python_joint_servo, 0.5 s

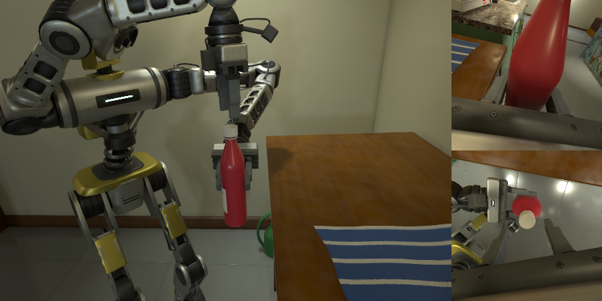R joints 130 -19 -122 40 -32 96 162, 461 100 290, 0 0 -100, 92 -38 0, 56. L joints 93 61 -118 127 -25 -23 -72, 468 91 122, 68 -68 -26, -71 -71 0, 52. Torso joints 380. Camera 892 -247 433, -73 56 -39, 63 77 -7
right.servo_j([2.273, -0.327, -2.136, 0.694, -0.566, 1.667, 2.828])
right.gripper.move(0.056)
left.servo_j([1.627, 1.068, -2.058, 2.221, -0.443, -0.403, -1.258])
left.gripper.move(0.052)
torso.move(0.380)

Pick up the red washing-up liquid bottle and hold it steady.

right.servo_j([2.272, -0.310, -2.138, 0.752, -0.569, 1.625, 2.844])
right.gripper.move(0.050)
left.servo_j([1.629, 1.069, -2.058, 2.222, -0.442, -0.403, -1.259])
left.gripper.move(0.046)
